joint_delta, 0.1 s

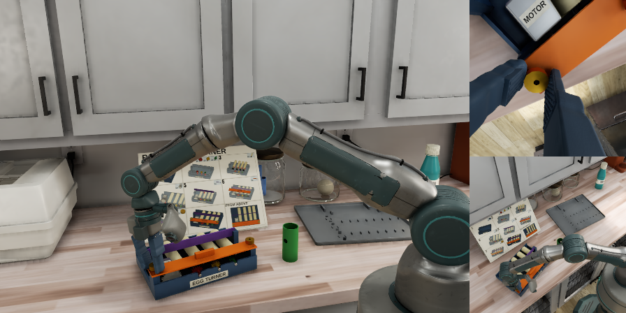R joints -37 57 65 1 65 -83, 562 412 94, -11 -7 -99, -86 -50 14, 27. Torso joints 416. Base. Camera -324 692 648, 83 -50 -26, -52 -85 -2

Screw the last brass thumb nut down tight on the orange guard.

R508494512538479758487 B500500500
